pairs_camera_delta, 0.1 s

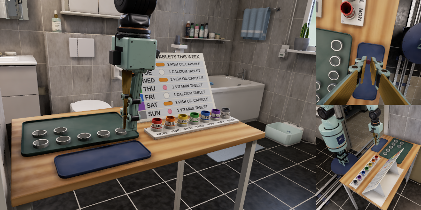R -83 51 682, -8 95 29, 51 29 -81, 13. Camera 356, 6 -95 -30

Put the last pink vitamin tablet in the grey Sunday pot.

position x=+44 y=-8 z=+37 rotation rx=+0.6 ry=+0.4 rz=-0.8 grip=-3
